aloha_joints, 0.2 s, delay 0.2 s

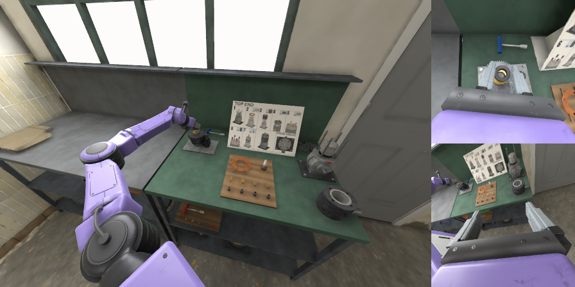R joints 145 111 96 139 97 95 -10, 315 -277 397, 66 56 -50, 53 -82 -21, 94. L joints 101 87 79 76 73 48 -6, 589 670 160, 73 20 -65, 27 -96 0, 34. Torso joints 678. Head 43 38. Camera 114 59 608, 58 54 -61, 68 -73 0
[1.758, 1.516, 1.381, 1.321, 1.275, 0.833, -0.105, 0.36, 2.537, 1.934, 1.684, 2.432, 1.692, 1.666, -0.176, 1.00, 0.678, 0.749, 0.655]

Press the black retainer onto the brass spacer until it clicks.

[1.741, 1.516, 1.366, 1.316, 1.296, 0.797, -0.098, 0.26, 2.537, 1.933, 1.684, 2.431, 1.692, 1.666, -0.176, 1.00, 0.678, 0.747, 0.655]
